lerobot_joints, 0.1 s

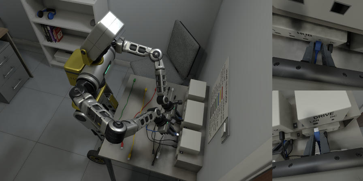R joints 100 33 -122 101 -133 53 -91, 567 -147 157, 64 1 -77, 1 -100 0, 14. L joints 85 6 -127 73 -136 49 -78, 589 36 45, 64 1 -77, 2 -100 0, 23. Torso joints 422. Base. Camera 502 -746 1285, -17 59 -79, 96 29 1
{"right_j1.pos": 99.6, "right_j2.pos": 33.5, "right_j3.pos": -121.5, "right_j4.pos": 101.2, "right_j5.pos": -132.7, "right_j6.pos": 53.2, "right_j7.pos": -90.6, "right_grip.pos": 12, "left_j1.pos": 85.2, "left_j2.pos": 6.1, "left_j3.pos": -127.1, "left_j4.pos": 73.4, "left_j5.pos": -135.6, "left_j6.pos": 48.7, "left_j7.pos": -77.7, "left_grip.pos": 21, "t1.pos": 421.7, "forward.pos": 0.0, "left.pos": 0.0, "turn_left.pos": 0.0}

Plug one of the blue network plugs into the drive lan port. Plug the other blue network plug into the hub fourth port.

{"right_j1.pos": 99.5, "right_j2.pos": 33.2, "right_j3.pos": -121.5, "right_j4.pos": 100.5, "right_j5.pos": -132.4, "right_j6.pos": 52.9, "right_j7.pos": -91.0, "right_grip.pos": 0, "left_j1.pos": 85.9, "left_j2.pos": 6.6, "left_j3.pos": -127.0, "left_j4.pos": 75.7, "left_j5.pos": -136.1, "left_j6.pos": 49.9, "left_j7.pos": -76.7, "left_grip.pos": 21, "t1.pos": 421.7, "forward.pos": 0.0, "left.pos": 0.0, "turn_left.pos": 0.0}
